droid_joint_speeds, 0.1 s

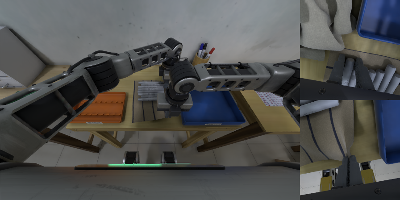R joints 73 34 -88 129 74 -91 94, 295 -79 55, 0 2 -100, 0 -100 -2, 2. L joints 73 -13 -81 43 -111 86 -36, 502 -90 17, 0 0 -100, -100 2 0, 22. Torso joints 330. Base. Head 0 56. Camera 111 0 440, 56 0 -83, 0 -100 0

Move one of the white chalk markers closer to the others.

[0.00, 0.00, 0.00, 0.00, 0.00, 0.00, 0.00, 0.97, 0.00, 0.00, 0.00, 0.00, 0.00, 0.00, 0.00, 0.87, 0.000, 0.000, 0.000, 0.00, 0.00, 0.00]
